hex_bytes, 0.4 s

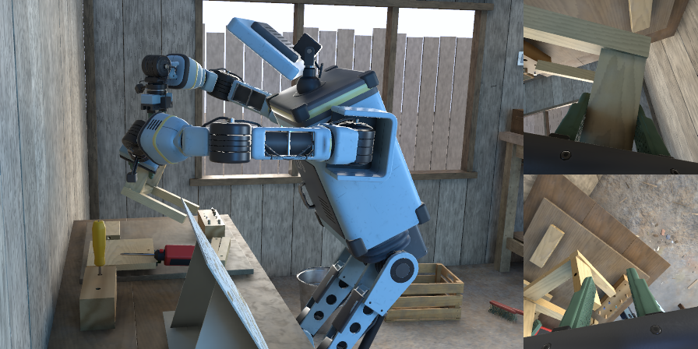R -329 301 2051, 1 100 0, 44 -1 90, 40. L -336 381 1816, -12 58 80, -91 -39 15, 50. Base. Camera 1405, 0 21 98, 100 -2 0

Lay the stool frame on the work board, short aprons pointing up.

800800800800800800A2694578B8E374C775310A71800800800
